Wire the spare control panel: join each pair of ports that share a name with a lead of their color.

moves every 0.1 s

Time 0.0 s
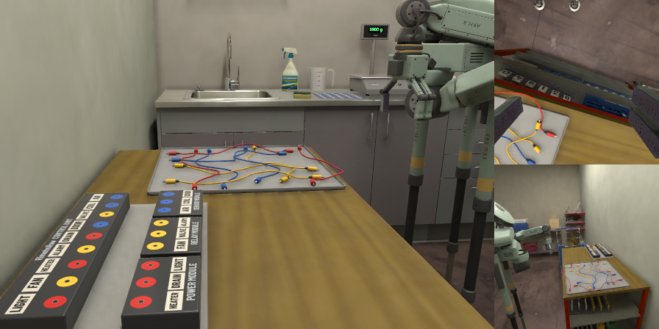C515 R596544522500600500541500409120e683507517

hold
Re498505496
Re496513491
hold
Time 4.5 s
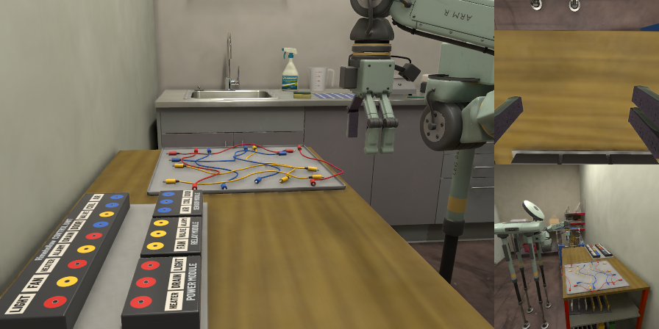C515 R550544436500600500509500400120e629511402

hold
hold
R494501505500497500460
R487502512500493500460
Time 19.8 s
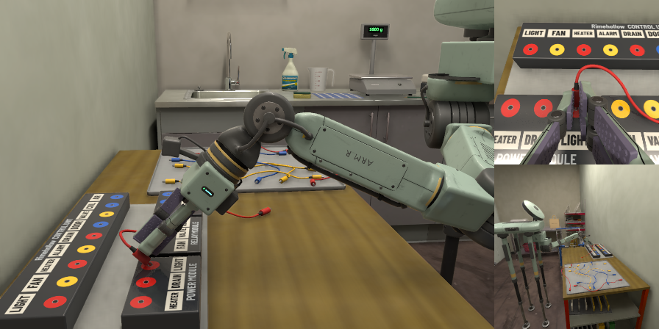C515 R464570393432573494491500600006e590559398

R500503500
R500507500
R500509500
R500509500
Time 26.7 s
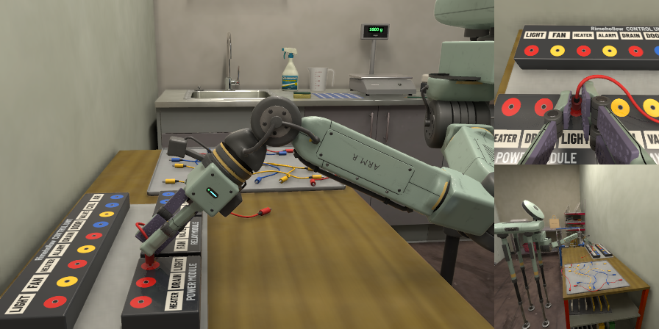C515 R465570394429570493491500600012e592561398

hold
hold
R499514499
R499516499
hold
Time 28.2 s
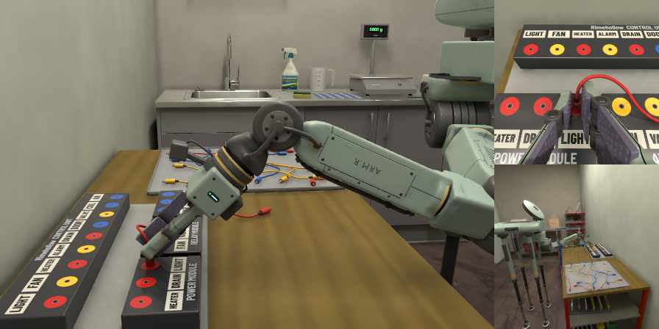C515 R465571394428569493491500600012e592562398

R499520499
R499520499
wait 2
R499522499
R499523499
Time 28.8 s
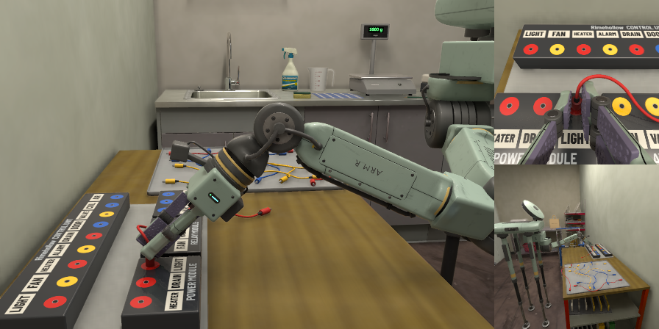C515 R465571394428569493491500600012e593563398

R499524499
hold
hold
R499512500
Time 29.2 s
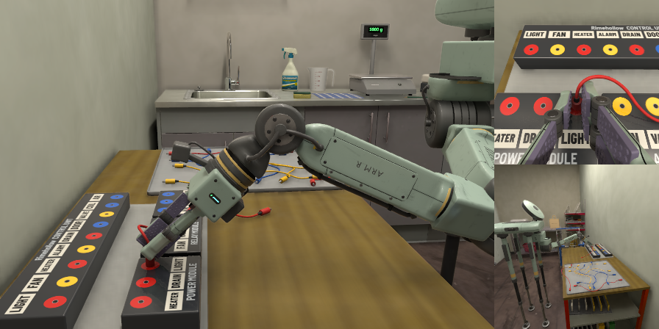C515 R465571393427568493491500600012e593563398

R499503500501500495510
R499501500
R499499500
hold
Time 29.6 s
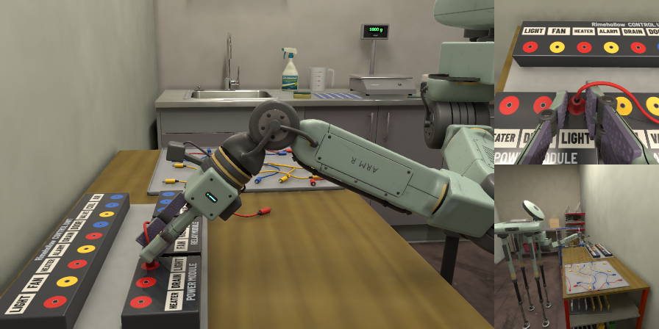C515 R465571393430571494491500600022e592561398

R501498500
R504494500
R510486501
R520472502
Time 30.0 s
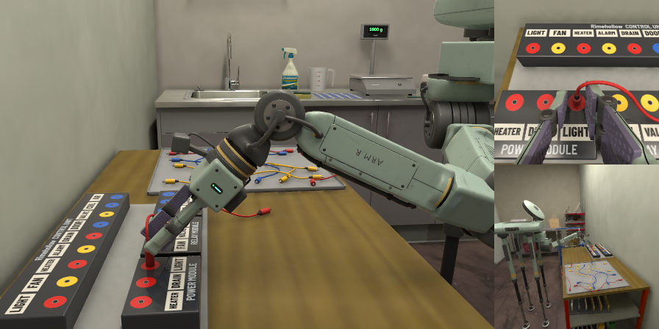C515 R468567394430572494491500600022e593560398

R529461504500500499500
R534457509500498497500
R535462518501496495500
R531476532502491490500
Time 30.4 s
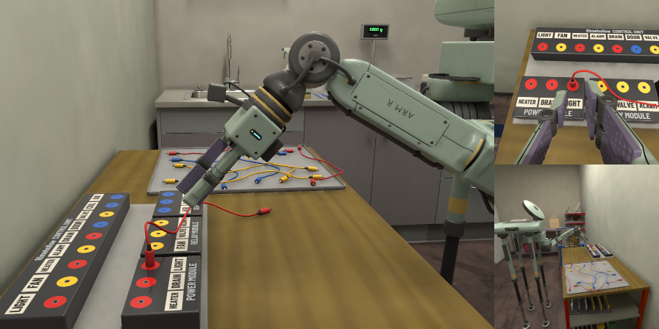C515 R482551399434575491486500599022e600551395

R528490545503487485500
R523503556505484482500
R520511561507482481500
R518514563508481480500e469455511
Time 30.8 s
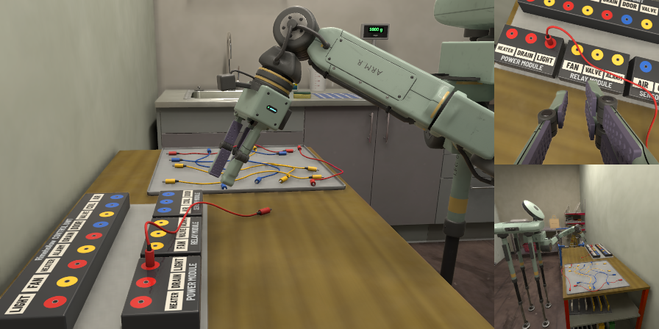C515 R491552422458589484464499593022e593537396

R518514562509481480500e474443515
R520513563510480480500e474444519
R519514562511481482500e470468518
R518517563513481483500
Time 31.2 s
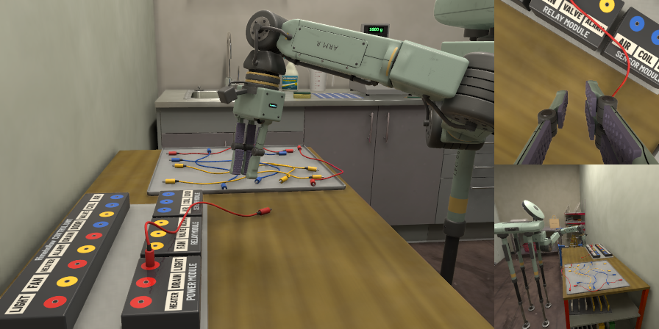C515 R500558448486599490439500579022e582518403

R518521562514481484500
R515528550512485488500
R511534538510489491500
R506532522507493494500
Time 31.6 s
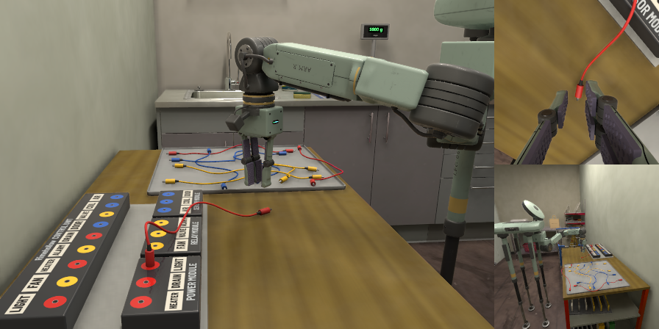C515 R506569467504600503425500566022e572521407

R502524510
R501512503
hold
hold
hold
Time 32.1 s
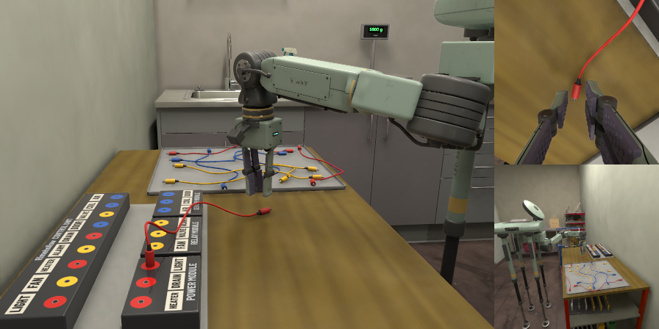C515 R506574468505600505424500565022e571524406

R500504500500502500500
R499509500500505500500
R499516500500510500500
R499520501500513500500
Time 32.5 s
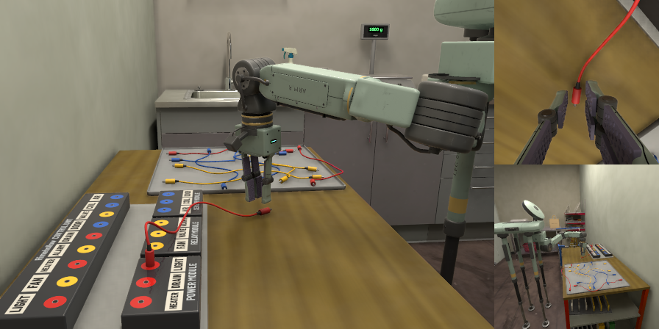C515 R506579468505600505431500572022e570526406

R499518501500511500500
R499512500500508500500
hold
R500501500
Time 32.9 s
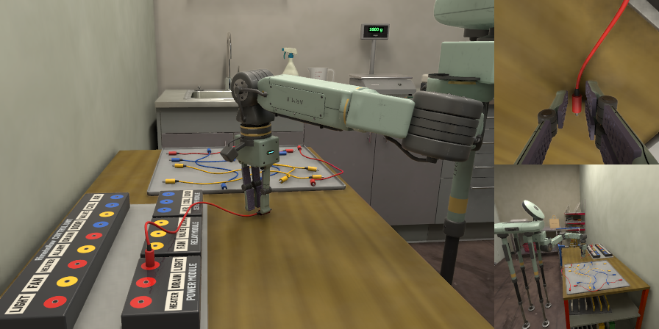C515 R505583468506600504438500579022e569530406

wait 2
R500501500
R500504500
R500506500
R500506500
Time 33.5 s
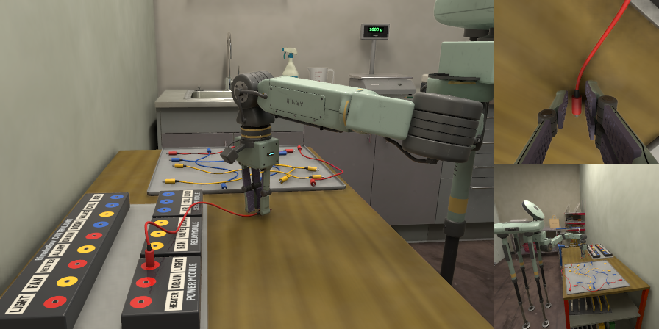C515 R505584468506600504438500579022e569530406

R500506500
R500506500
R500506500
R500500500
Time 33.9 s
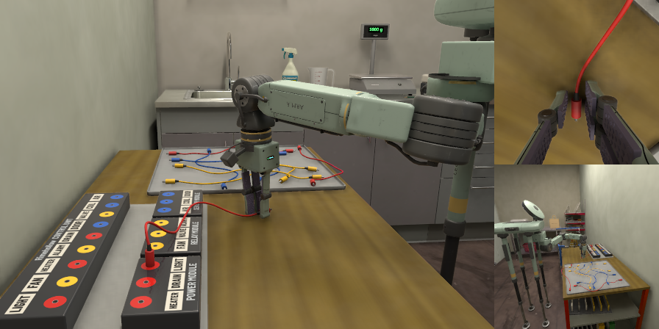C515 R505586468505600504438500579022e569531406

hold
hold
hold
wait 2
R500500500500500500489
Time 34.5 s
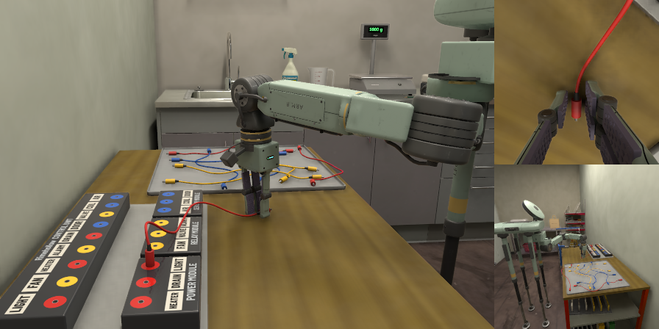C515 R505586468505600504438500579022e569531406

hold
hold
hold
hold
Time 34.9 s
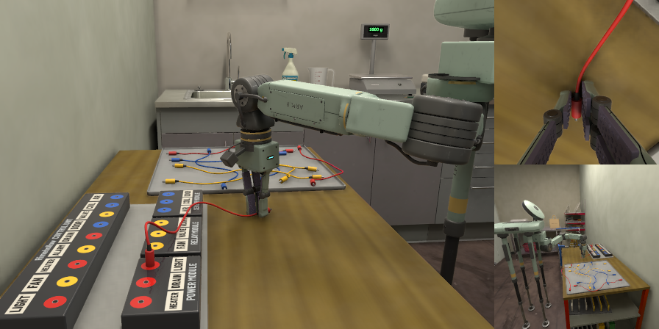C515 R505586468505600504438500579012e569531406

hold
hold
R498493498500501501500
R496483495499502502500
R494469490498504503500
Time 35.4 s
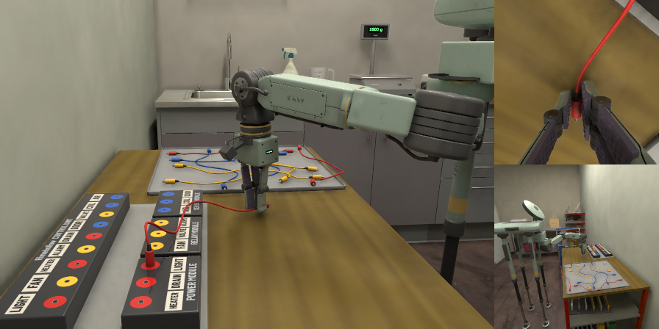C515 R504581467504600503440500580012e570529406

R490456486496506505500
R486449479495507507500
R482447472495508508500
R478451463494508509500
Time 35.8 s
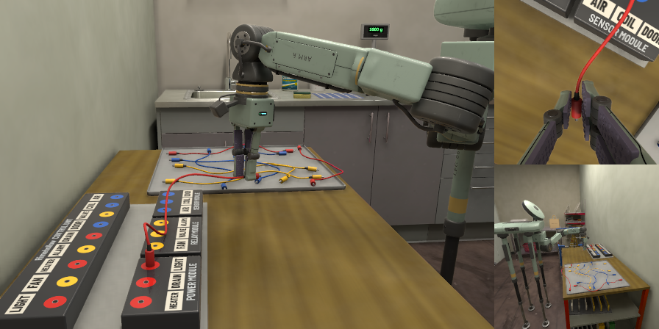C515 R497559457493600497449499586012e573519407

R474459457494508510500
R472470451494509511500
R469477446493509512500
R469484444494508512500
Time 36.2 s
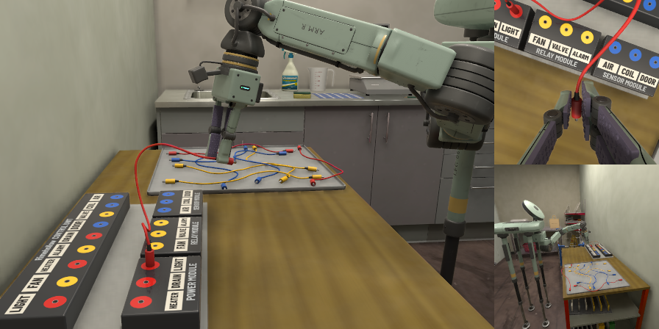C515 R485547436477597490460500592012e577515406

R468488444494508513500
R468490442495508513500
R468489444495508513500
R467489442495507514500
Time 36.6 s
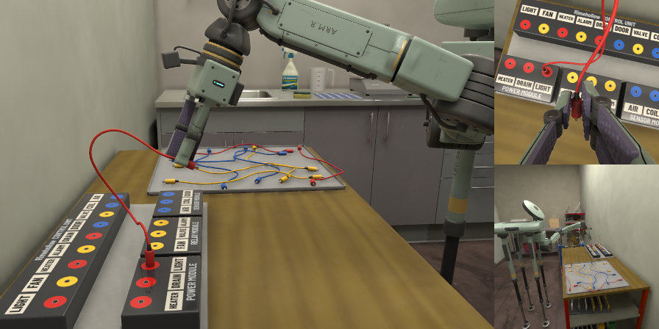C515 R472542412459590488471500596012e580518404

R468490443496507514500
R468489443496508514500
R468490444496508513500
R467492445497508513500
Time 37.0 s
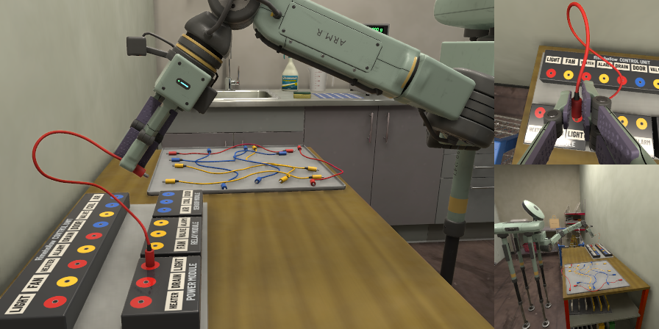C515 R458537389442581490482500598012e577523404

R468498446498507513500
R472514455498506512500
R478529467498504509500
R484544480498502506500
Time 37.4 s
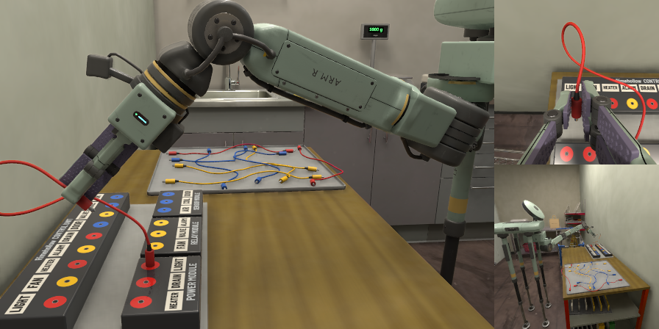C515 R448544372431572494491499600012e570530406

R489551492
R490552498
R487546499
R479532499
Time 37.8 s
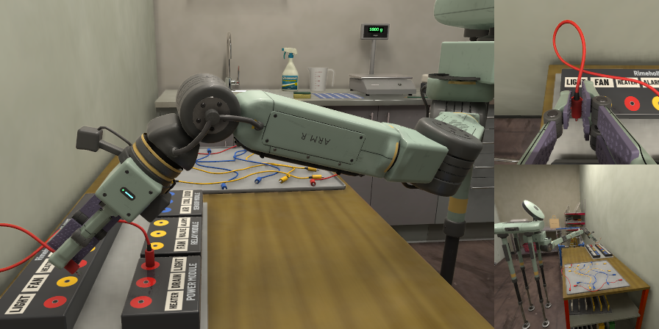C515 R443564370429571494491500600012e569541405

R472518498
R474506498
R480501499
R489499499
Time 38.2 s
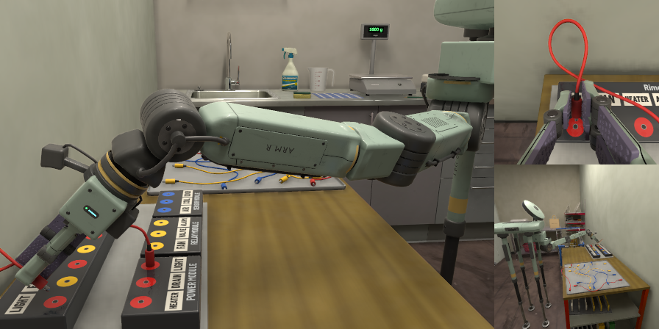C515 R433567370429571494491500600012e556540414

R496500500500500500500
hold
hold
hold
R502502500
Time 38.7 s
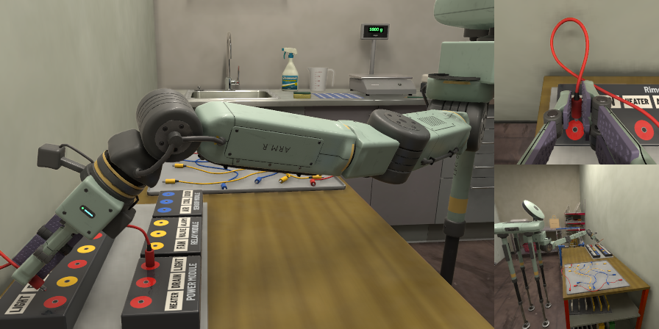C515 R432567370429571494491500600012e554540415

R504503500
R505504499
R504504500
R504504500
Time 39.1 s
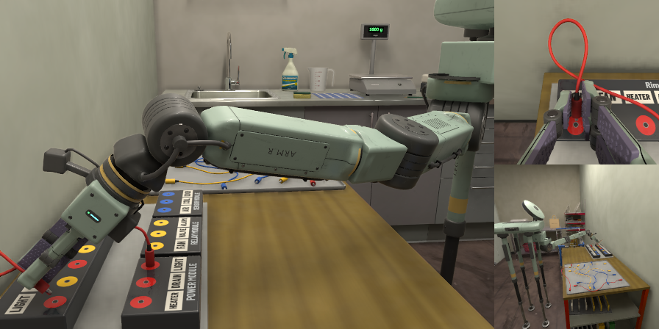C515 R434569370429571494491500600012e557541413

R504504500
R503504499
R500503500
R500503500
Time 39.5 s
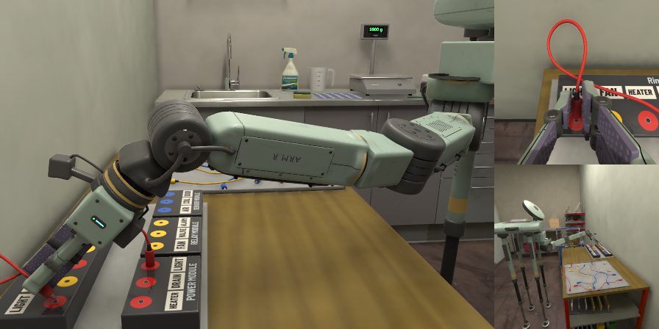C515 R435570369429571494491500600012e559543412

R500503500
R500503499
R500503500
R500503501
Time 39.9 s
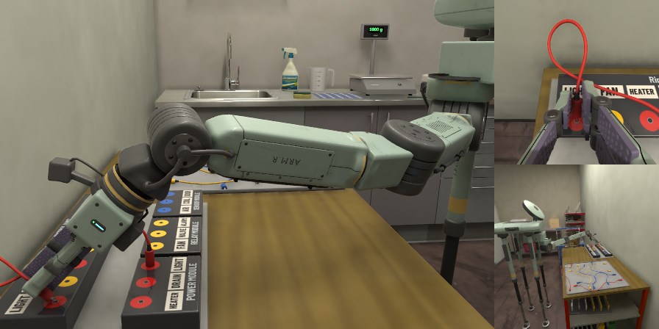C515 R435571369429570494491500600012e559543412

R500504500
R500500500
hold
hold
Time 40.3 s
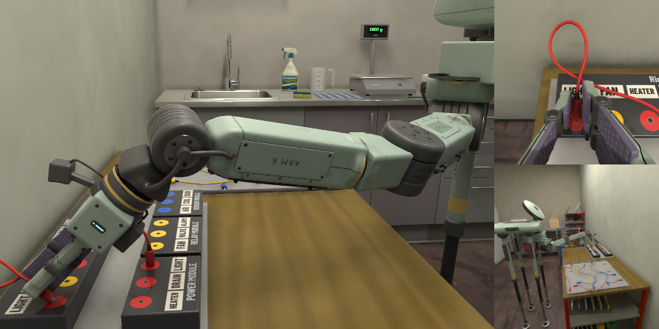C515 R435572369429571494491500600012e559543412

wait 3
R500500500
hold
R502500500
R504500500
R506499500
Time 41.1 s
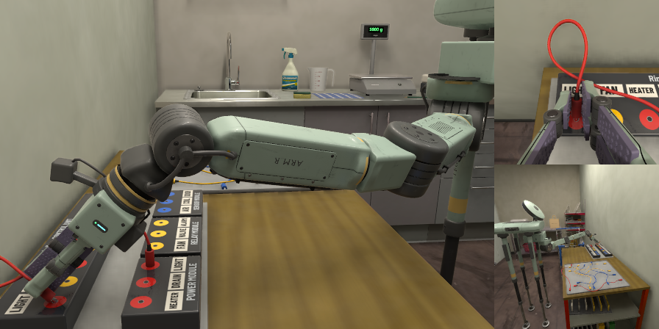C515 R436571369429570494491500600013e560544411

R508499501
R510499501
R510501500
R506502500
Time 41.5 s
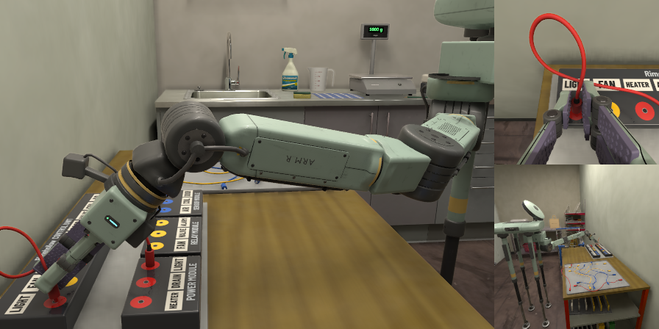C515 R439570370429570494491500600013e564544408

hold
hold
R501503500500500499494
hold
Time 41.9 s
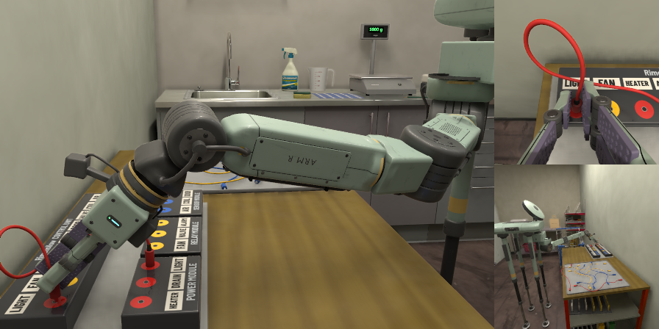C515 R439570370429570494491500600012e565544408

hold
hold
hold
hold
